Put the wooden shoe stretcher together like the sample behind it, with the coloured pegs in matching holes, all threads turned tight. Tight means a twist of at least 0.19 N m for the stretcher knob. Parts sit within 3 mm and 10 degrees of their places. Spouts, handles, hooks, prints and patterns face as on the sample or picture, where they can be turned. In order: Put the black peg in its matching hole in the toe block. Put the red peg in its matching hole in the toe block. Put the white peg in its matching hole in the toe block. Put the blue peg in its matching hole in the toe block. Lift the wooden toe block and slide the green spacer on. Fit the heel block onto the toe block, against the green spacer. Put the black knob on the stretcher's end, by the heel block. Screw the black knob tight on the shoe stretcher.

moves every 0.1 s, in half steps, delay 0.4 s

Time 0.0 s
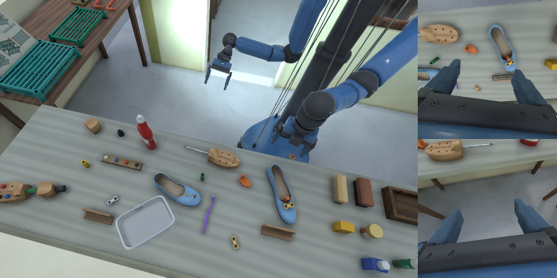C558 R517707457472567431405489528094e613675488 L577664346500600500588500452094e638630391

hold
R500494500 L500494500
R500480500e500482500 L500480500e500482500
R500464500e500464500 L500464500e500466500
R501460502e500458500 L501460502e500458500
R501468502e500462500 L501468502e501466502
R500482500e500478500 L501482502e501480502
R500494500
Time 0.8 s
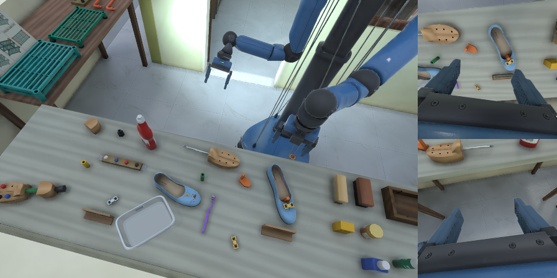C558 R517704457472567431405489528094e613674488 L577660346500600500588500452094e638628391

hold
hold
hold
R507496481502496499460 L511508495501506497500
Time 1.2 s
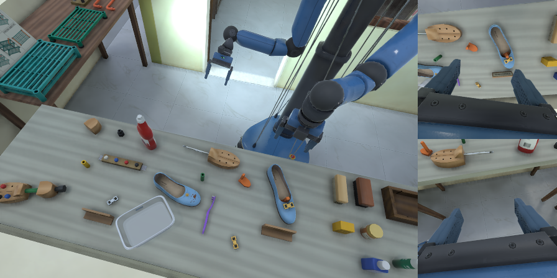C558 R517698457472567431405489528094e613666488 L577655346500600500588500452094e638621391

R516494462503492498460 L523518488501514497500
R526494439506488494460 L532528483502520496500
R532492422507484493460 L539532479503524493500
R536488413507482493468 L542534477503526493500
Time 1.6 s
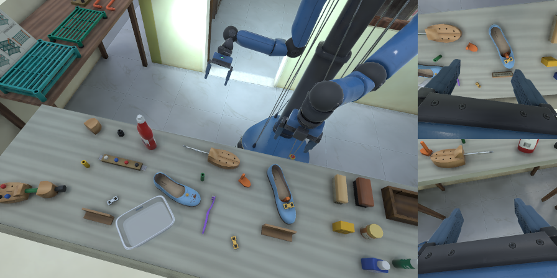C558 R517698456472567431405489528094e613666488 L577655346500600500588500452094e638621391

R538488409507482493500 L540536478501526495500
R542490408507482493500 L540536478501526495500
R546490411509482495500 L541536479502526492500
R547488412507484496500 L541534479502526492500
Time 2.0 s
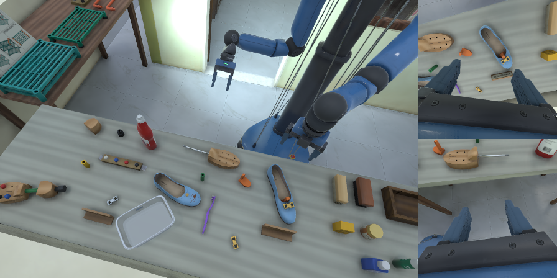C558 R523697442482571432402492517055e613666490 L584661342504600502579497438094e641624390

R549490411505484497500 L540534478503526493500
R549490411505484497500 L541536479503526493500
R550490413505486497500 L543536478501526495500
R553490414506486499500 L542534477501526495500
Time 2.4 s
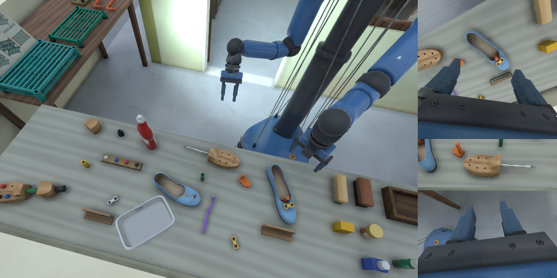C558 R533695421494576436400495503045e609667490 L593670337510599502564495424094e645628388

R554490415504486500500 L540534478503528493500
R554490415503488498500 L543534478503528493500
R554490415503488498500 L541534479501526495500
R554490415504488500500 L541536479501526495500
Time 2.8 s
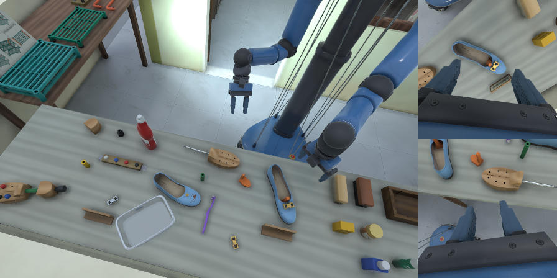C558 R544693402503579439400497492045e603666487 L603678332515599501547494412094e650631387

R557492416504488500500 L543536478503526493500
R555492417504488500500 L542534477503526493500
R555490417503488501500 L542534477502526492500
R555490417503488501500 L541534479503526493500
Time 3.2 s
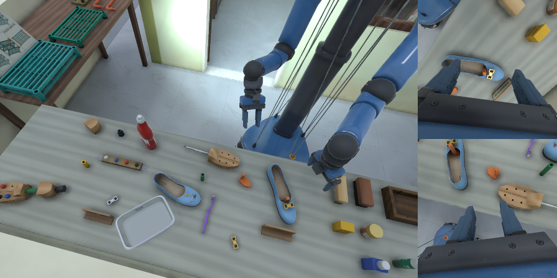C558 R556691383509582443402498483045e598666479 L612686327519598500527494404094e654634386

R555490417504488500500 L541534479501526495500
R555488417505488501500 L541534479501526495500
R555488417505490501500 L541534479503526493500
R550490425503490501500 L541532479503526493500
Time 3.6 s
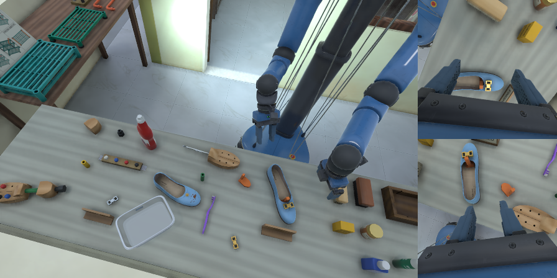C558 R569689364513584447404499474045e595663466 L621694322525597498507496400094e657636385

R545490432503490501500 L538530481501524495500
R534492449503492501500 L530524484501520495500
R523494465 L522518489501514497500
R511496484500498500500 L511508495499508498500
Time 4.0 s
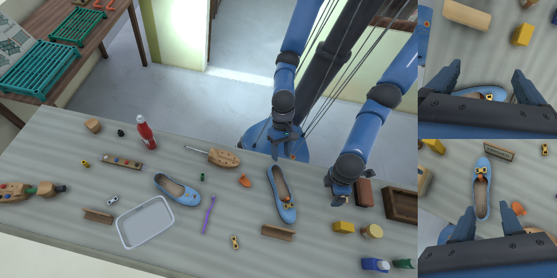C558 R581687345517586452406499465045e594657450 L630701317528596495486498401094e661638385

hold
hold
hold
R500500500 L500500500
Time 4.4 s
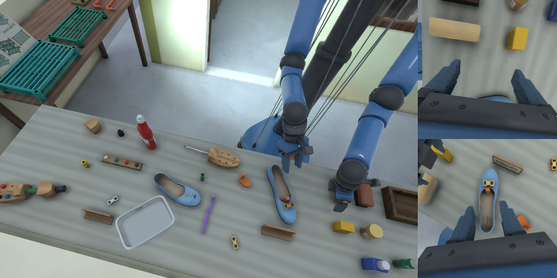C558 R588686335519587454408500461045e594650439 L637707314530595492473500404094e664639384

hold
B500499500
B501496500
B503491500
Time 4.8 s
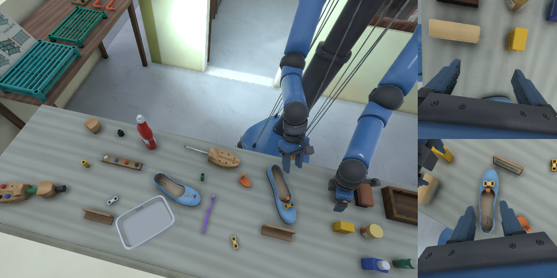C558 R588685335519587454408500461045e594650438 L637707314530595491472500404094e664639384

B505486501
B506481501
B507476501
B509472501
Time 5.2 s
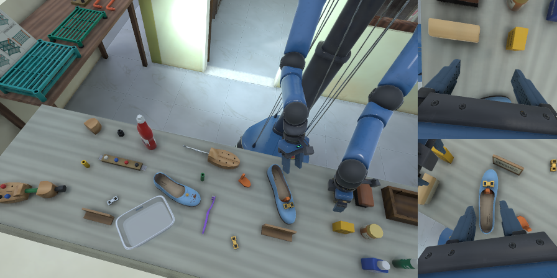C558 R587686335519587454408499461045e594650438 L636707314530595491473500404094e663639385

B510468501
B511465501
B512461501
B514457502
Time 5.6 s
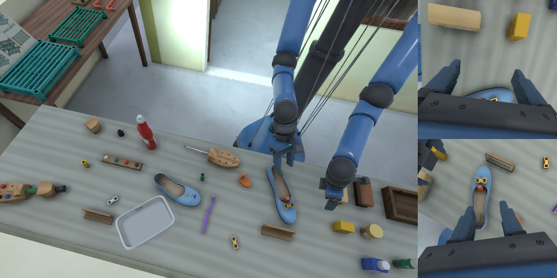C558 R578686337519587454408500460045e586650440 L627707316530595491473500404094e655639386

B515453502
B516449502
B517446502
B518443502
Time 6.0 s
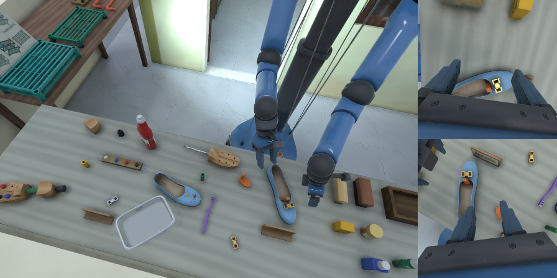C558 R562686340519587454408499460045e570650443 L611707319530595491473500404094e640639389

B519441502
B519438502
B520436502
B521435502
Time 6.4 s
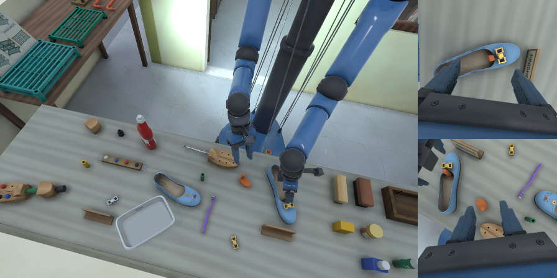C558 R538686344520587454409500459045e547650446 L588707323530595492474500403094e617639393

B521434503
B521432503
B522431503
B522430502
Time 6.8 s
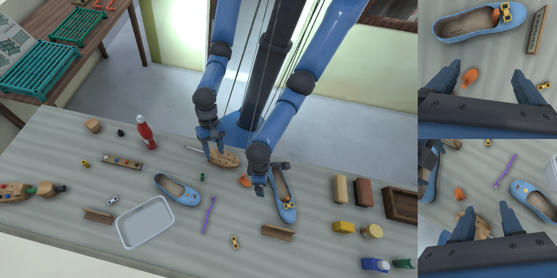C558 R511686348520587455409500459045e519650451 L560707328530595492474500403094e589639399

B522430502
B522431503
B522431503
B521431502
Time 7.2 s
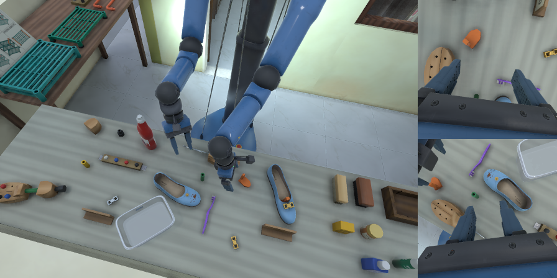C558 R480686353521587455409500458045e488650456 L530707334530595492475500403094e559639404

B521432502
B521434503
B521436503
B520438502
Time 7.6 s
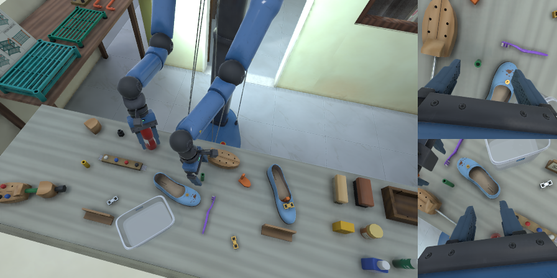C558 R449686358521587455410500457045e456650460 L499707339531595492476500403094e528639409

B519440502
B518442502
B517445502
B516448502
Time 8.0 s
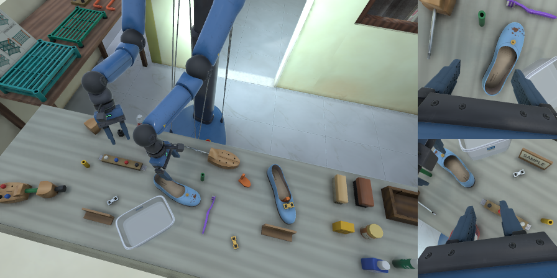C558 R420686362521587455410500457045e426650465 L470707343531595492477500403094e498639414

B515452502
B514455501
B513459501
B512462502
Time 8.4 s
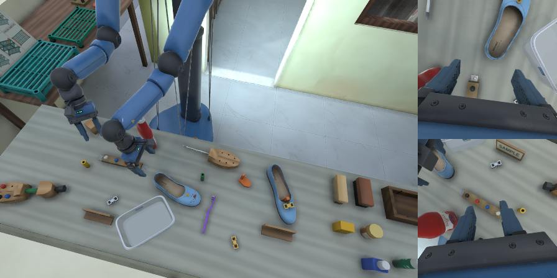C558 R394686365522587455410500456045e399650468 L444707347531595493477500403094e471639418

B511467502
B509471501
B508475500
B506479501
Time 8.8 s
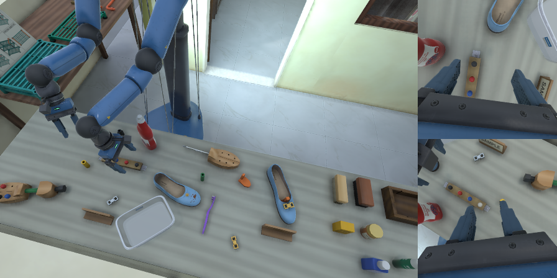C558 R375686368522587455410500456045e378650471 L425707350531595493478500403094e451639421

B505484501
B503489500
B502494500
hold
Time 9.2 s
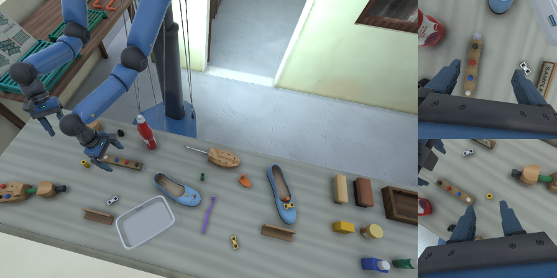C558 R362686369522587455411500455045e364650473 L412707351531595493478500402094e437639423

hold
hold
hold
hold
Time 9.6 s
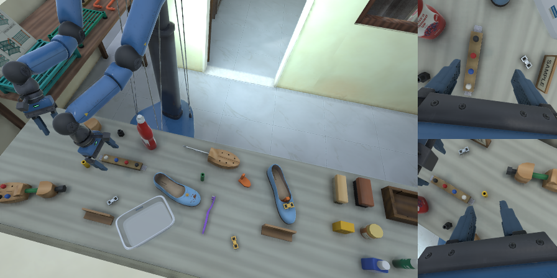C558 R358686370522587455411500455045e359650473 L408707352531595493478500402094e432639424

hold
L512508504500502500460
L530516510500504500460
L546526514500506500460
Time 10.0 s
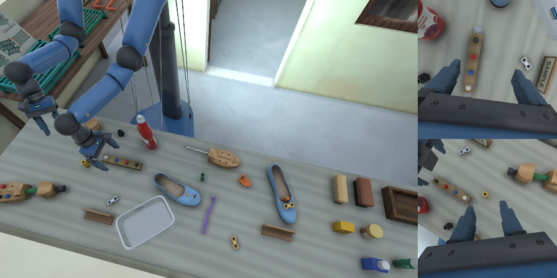C558 R359686370522587455411500455045e359650473 L409707352531595493478500402094e432639424

L559534516500508500500
L563542518500508500500
L558546518500508500460
L542550514499506498462
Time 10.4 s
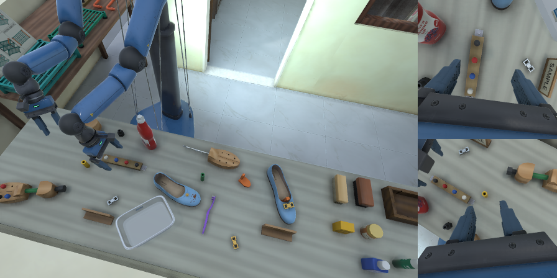C558 R358686370522587455411500455045e359650473 L412709353531595492476500403094e434642426

L525552506
L511548503
L503538501
L500520500
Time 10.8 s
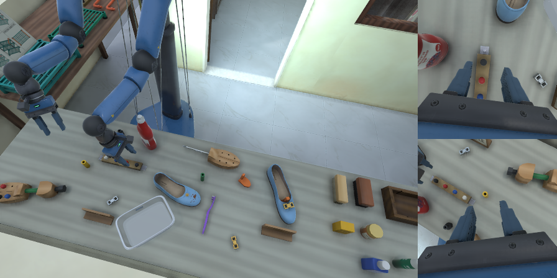C558 R359686370522587455411500455045e359650473 L426719357530595491470500404047e442650433

hold
L501500502
hold
hold
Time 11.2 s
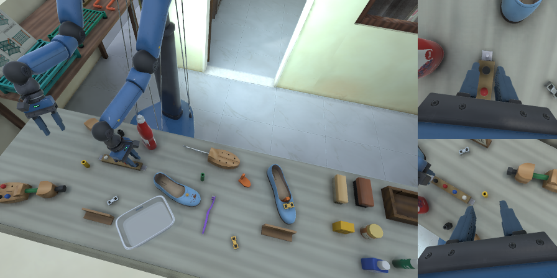C558 R358686370522587455411500455045e359650473 L428729358531595490470500405030e443651433

hold
L500514500
L500528500501500502500
L501532502
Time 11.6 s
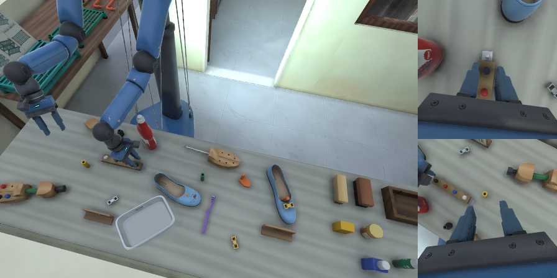C558 R358686370522587455411500455045e359650473 L428729358531595490470500405030e443650433

L500528500
L500516500
hold
hold
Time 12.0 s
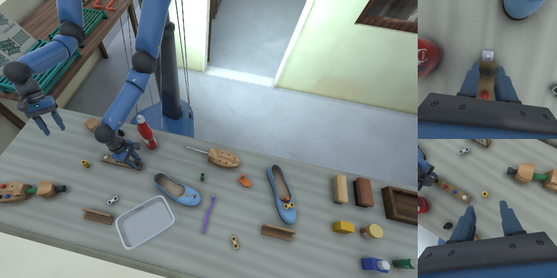C558 R358686370522587455411500455045e359650473 L428733358530595491470500405030e443649431

L501498502500502500470
hold
L500500500
hold
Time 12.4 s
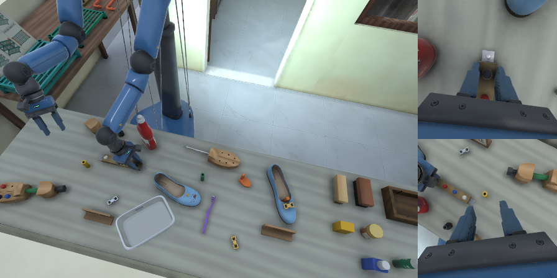C558 R358686370522587455411500455045e359650473 L428736358530595491470500405030e442648429

hold
hold
L500496500
L500478500
